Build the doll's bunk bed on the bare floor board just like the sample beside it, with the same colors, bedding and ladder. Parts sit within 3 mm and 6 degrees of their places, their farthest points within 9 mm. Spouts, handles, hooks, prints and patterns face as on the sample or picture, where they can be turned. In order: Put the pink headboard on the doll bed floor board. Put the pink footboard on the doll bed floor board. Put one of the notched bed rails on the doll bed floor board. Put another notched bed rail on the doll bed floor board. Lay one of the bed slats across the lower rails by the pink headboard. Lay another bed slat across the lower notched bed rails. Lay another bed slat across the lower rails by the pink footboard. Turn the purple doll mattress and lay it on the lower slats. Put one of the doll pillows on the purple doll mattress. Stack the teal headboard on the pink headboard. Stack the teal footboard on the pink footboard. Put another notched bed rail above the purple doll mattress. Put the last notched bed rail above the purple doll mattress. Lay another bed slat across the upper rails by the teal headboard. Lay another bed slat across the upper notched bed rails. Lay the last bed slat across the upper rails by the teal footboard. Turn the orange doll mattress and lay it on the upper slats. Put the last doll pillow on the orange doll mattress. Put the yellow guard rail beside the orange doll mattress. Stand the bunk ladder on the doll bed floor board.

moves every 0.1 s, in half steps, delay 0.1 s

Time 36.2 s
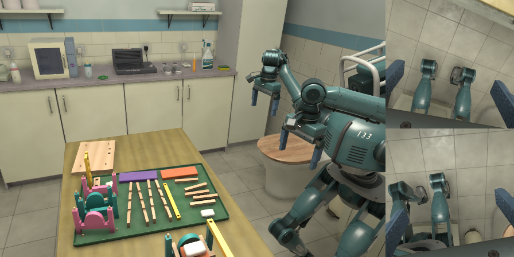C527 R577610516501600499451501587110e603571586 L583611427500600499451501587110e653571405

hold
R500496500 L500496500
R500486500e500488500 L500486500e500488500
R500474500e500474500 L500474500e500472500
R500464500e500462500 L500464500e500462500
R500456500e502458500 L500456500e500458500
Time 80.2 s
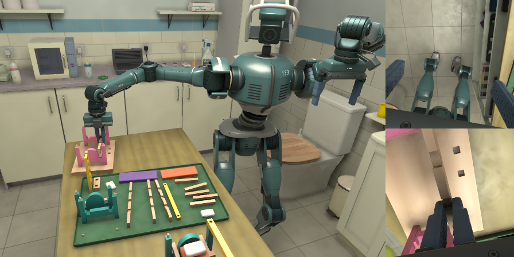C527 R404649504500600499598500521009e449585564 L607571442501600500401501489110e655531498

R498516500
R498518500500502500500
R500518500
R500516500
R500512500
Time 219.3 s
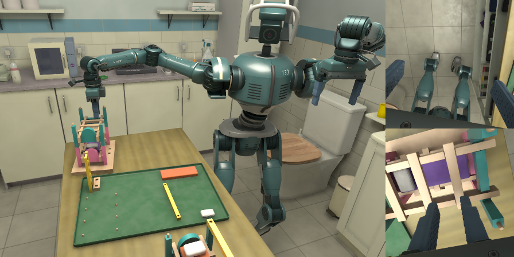C527 R407623511499600499479501598034e453567570 L607571442501600500401501489110e655531498

R597522457500498500507e512494522
R599528457e507496513
R599530457501498498506e500502502
R597530457
R595530458500498498507
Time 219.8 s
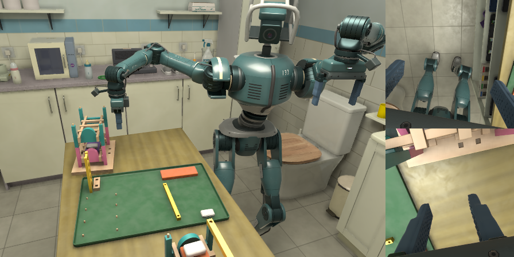C527 R434630500500600500478500597051e455566572 L607571442501600500401501489110e655531498

R597530459500496498500
R597528459500496500506
R597528457
R596530455500498498507e479518456
R596530455e477524448
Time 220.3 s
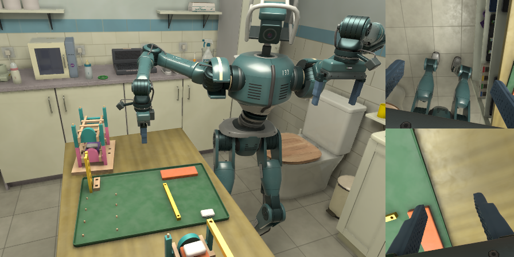C527 R458638490500600500475500597067e451568563 L607571442501600500401501489110e655531498

R597530457500498498506e478524435
R593532460e480524429
R587536462500498500503e484528419
R572546468e488532427
R552550477
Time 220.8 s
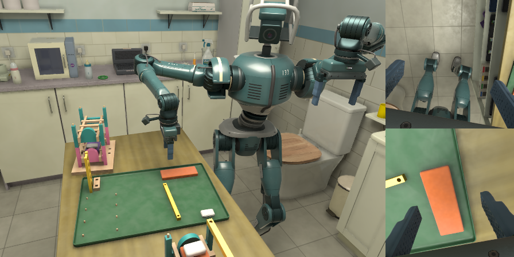C527 R483648479501600501473499596076e446576542 L607571442501600500401501489110e655531498

R530542488
R511530495
R502516500
hold
hold
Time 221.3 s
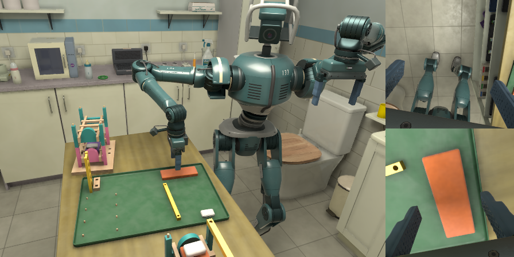C527 R487655478501600501474500596076e446578537 L607571442501600500401501489110e655531498

hold
R500508500498500500496
R500520498
R500534500500498498493
R500542500
R500540500
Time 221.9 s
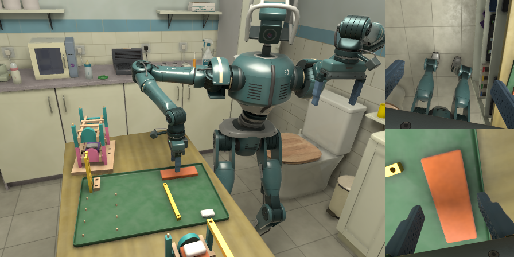C527 R487660478502600500473501596065e446579535 L607571442501600500401501489110e655531498

R500536500
R500528500
R500520500
hold
R500502500
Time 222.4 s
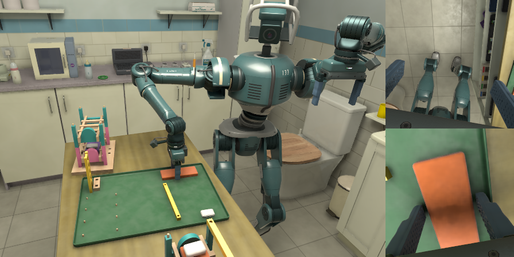C527 R487668478502600500473501596065e446581532 L607571442501600500401501489110e655531498

hold
hold
R500500500500500500497
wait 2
R500500500500500500497
hold
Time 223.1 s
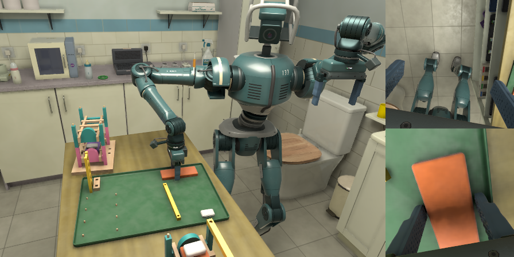C527 R487668478502600500473501596059e446581532 L607571442501600500401501489110e655531498

R500500500500500500497
hold
R500500500500500500497
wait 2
R500494500500500500497
R500484500
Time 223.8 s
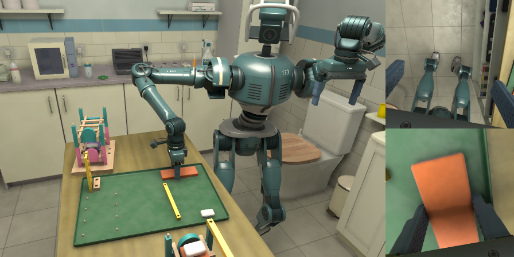C527 R487668478502600500473501596055e446581533 L607571442501600500401501489110e655531498

R498466500
R496446501500502500500
R487428505500508500500
R472416511500514500500
R456414515500522500500e505478561
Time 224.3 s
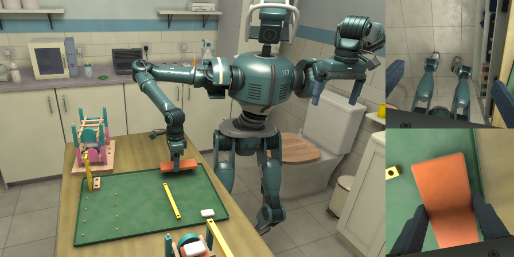C527 R484654479502600500477501597055e446575541 L607571442501600500401501489110e655531498

R443424520500530500500
R430432524500536500500
R420442528502540500500
R417450529502542500500
R415454529500544500500
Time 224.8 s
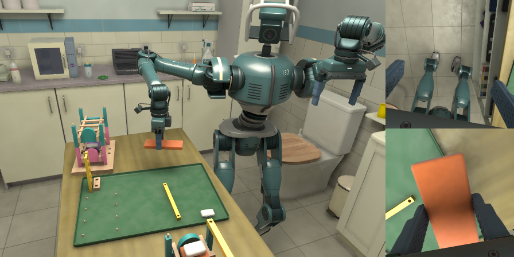C527 R466635485501600499509500600055e449569559 L607571442501600500401501489110e655531498

R413456530500544500500e515492544
R413458530500544502500
R413458532500544502500
R413458532500544500500
R415458529502544500500
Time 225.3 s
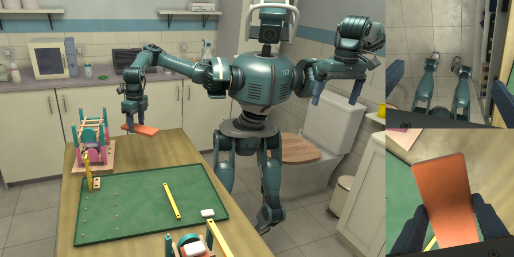C527 R441622493501600499550501587055e453566568 L607571442501600500401501489110e655531498

R413458530502544501500
R413458530500544502500
R413456530500546500500e498496490
R415460529500544500500e494498483
R413466530500544502500e492496477
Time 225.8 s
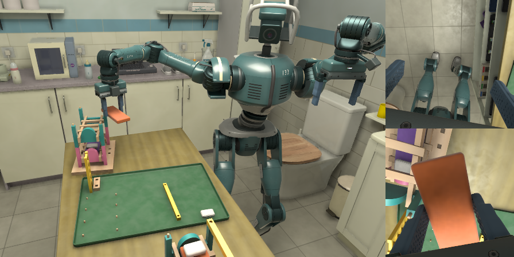C527 R417610501501600499582500558055e453564566 L607571443501600500401501489110e655531498

R415482529500544502500
R418504529500542502500
R431532521500534502500
R454558514500522502500
R477564506500510502500
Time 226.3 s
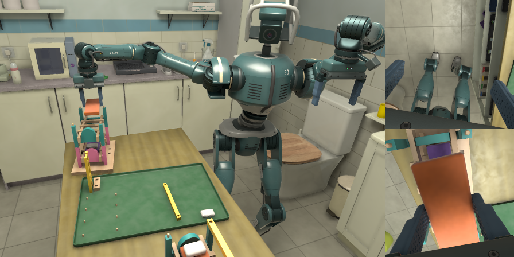C527 R395613509500600499597500523055e450565560 L607571442501600500401501489110e655531498

R492554502500504502500
R500540500
R500526500500500500500
R500514500
hold
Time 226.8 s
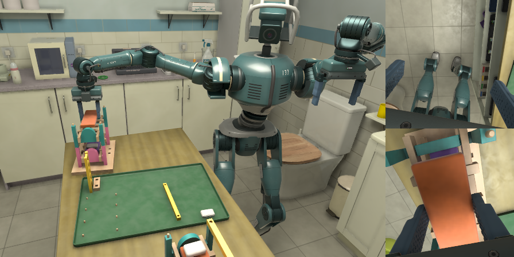C527 R394623509500600499598500521055e450567560 L607571442501600500401501489110e655531498

hold
hold
hold
R500504500
R500510502
R500516502
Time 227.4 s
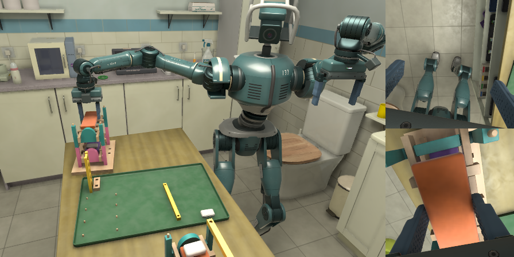C527 R394624509500600499598500521055e450568560 L607571442501600500401501489110e655531498

R500518500
R500514500
R500510500
R500506500
hold
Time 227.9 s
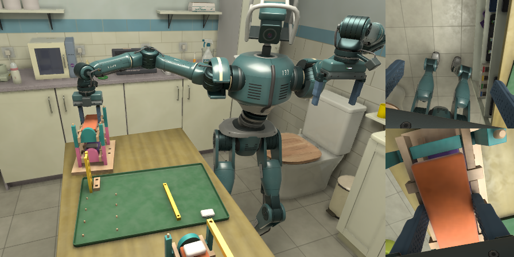C527 R394628509500600499598500521055e450568560 L607571442501600500401501489110e655531498

hold
hold
R500500500500500500508
hold
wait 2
R500494500
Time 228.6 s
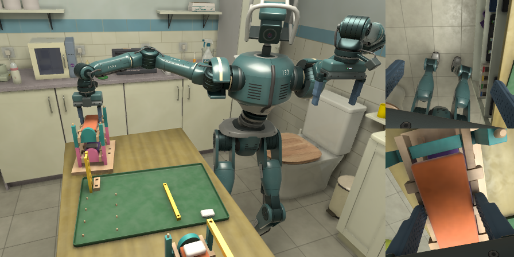C527 R394628509500600499598500521063e450568560 L607571442501600500401501489110e655531498

R500484500
R500466500e500498500
R500448500e502494500
R502432500e500486494
R502412500e501480489
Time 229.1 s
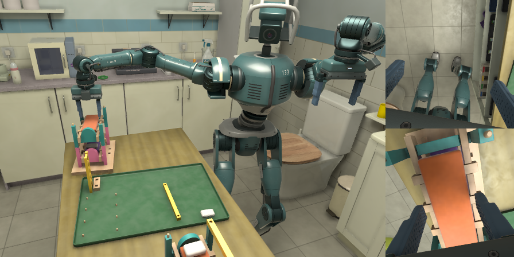C527 R394617509500600499598500521063e450566560 L607571442501600500401501489110e655531498

R516408490
R539420474
R559448456502498500500e509464496
R573486447e511470503
R580516441e506490507
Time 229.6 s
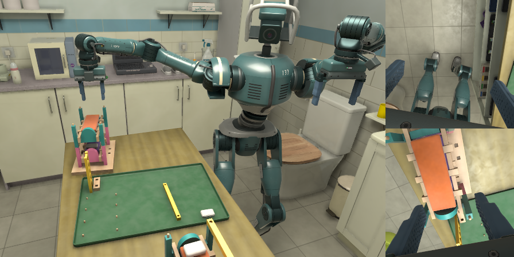C527 R409600499500600500598500522063e452558559 L607571442501600500401501489110e655531498

R581532443
R581540443
R581542443
R580542441500498500500
R580540441
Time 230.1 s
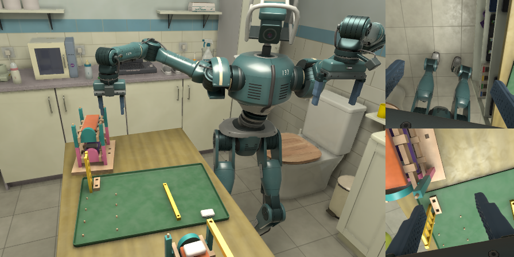C527 R429610484500600500598500522063e451559556 L607571442501600500401501489110e655531498

R579540443
R579542443
R579540443498498499500
R581540443e485540448
R580542441
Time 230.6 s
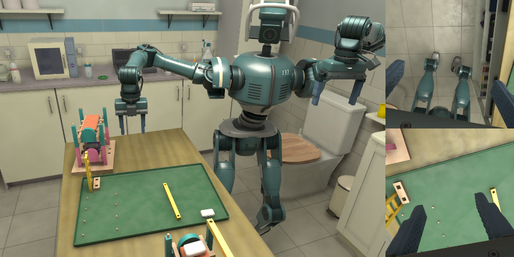C527 R452621469500600500597500523063e447566544 L607571442501600500401501489110e655531498

R578542441
R579542443
R581540443500498500500
R579540443500498500503
R581542443
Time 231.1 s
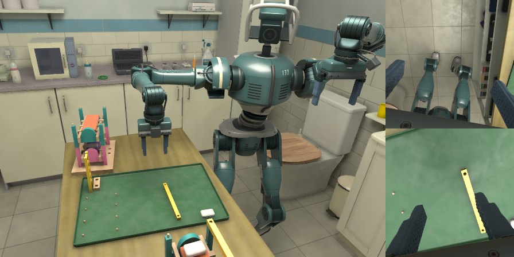C527 R476634451501600500597499524066e447585523 L607571442501600500401501489110e655531498

R581540443
R581540443
R579542443
R579542445500498500500
R581542443
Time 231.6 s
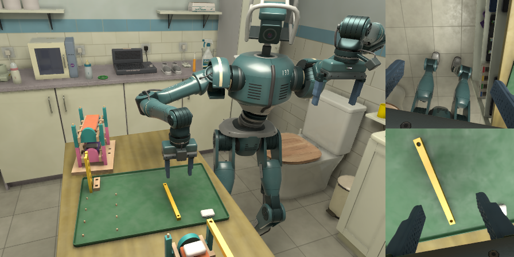C527 R499646436501600500597499525066e459604501 L607571442501600500401501489110e655531498

R581540443
R576538448
R563532455
R547524466
R532516478
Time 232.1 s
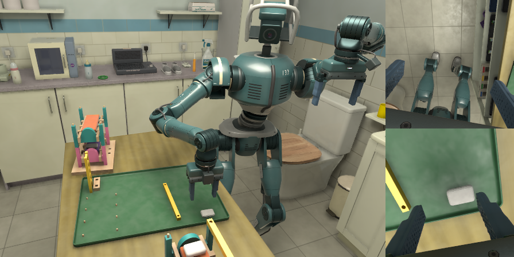C527 R515654424500600500597499525066e475612486 L607571442501600500401501489110e655531498

R517508487
hold
R500502500
hold
R500500500500498500500
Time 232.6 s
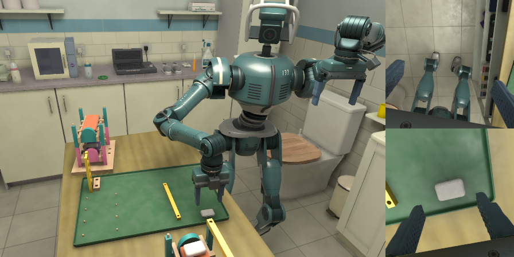C527 R517655423501600500597499525066e477613484 L607571442501600500401501489110e655531498

hold
hold
R500508500500500498497
R500520500
R499536502500500500497
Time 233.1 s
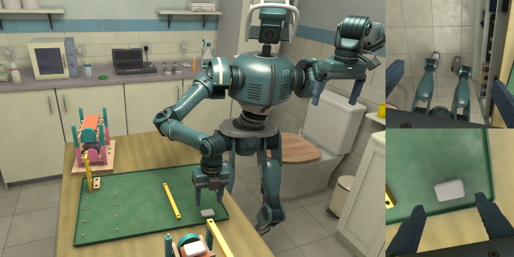C527 R517658423501600500597499526060e477614485 L607571442501600500401501489110e655531498

R500546502
R502544500500500500497
R500536500
R500526500500500500497
R500518500
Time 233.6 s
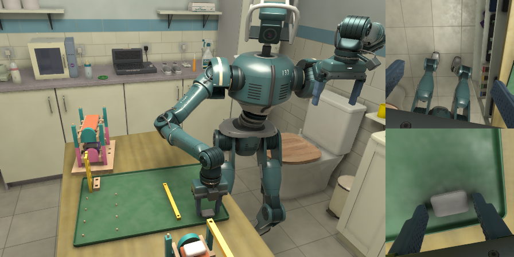C527 R518668423501600500597499526054e477617486 L607571442501600500401501489110e655531498

R500508500
hold
hold
R500500500498500500494
hold
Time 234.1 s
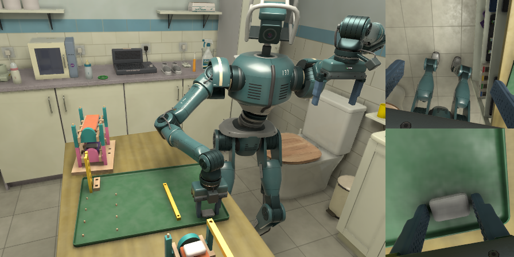C527 R518669423501600499597499526048e477617487 L607571442501600500401501489110e655531498

R500500500500500500494
hold
R500500500500500500495
hold
hold
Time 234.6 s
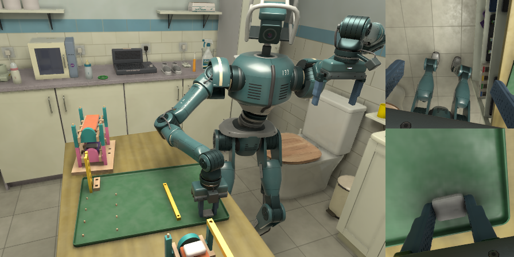C527 R518669423501600499597499526038e477617487 L607571442501600500401501489110e655531498

hold
R498494500
R498484500
R483470504
R460460512
R434456518
R414456526
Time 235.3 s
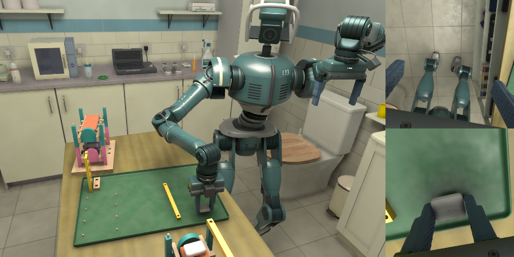C527 R511662424501600499597499526038e471613490 L607571442501600500401501489110e655531498

R404456528502502500500
R404458528
R404458530
R405456532500502500500
R407458533
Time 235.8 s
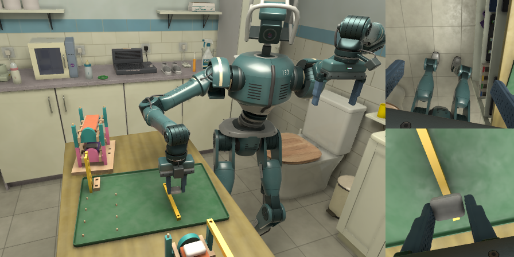C527 R485649432501600500597499525038e457602504 L607571442501600500401501489110e655531498

R408458537
R409456539
R408456544
R411456547
R411456549502502501500
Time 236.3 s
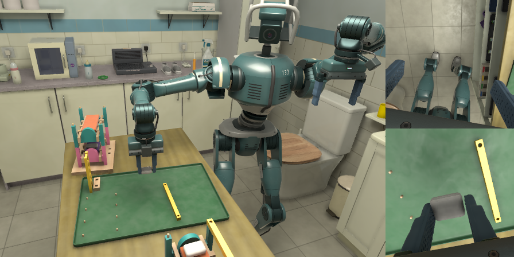C527 R459637443501600499597499524038e448589519 L607571442501600500401501489110e655531498

R414456550
R417456554500502500500
R417456558
R420456559
R422458561
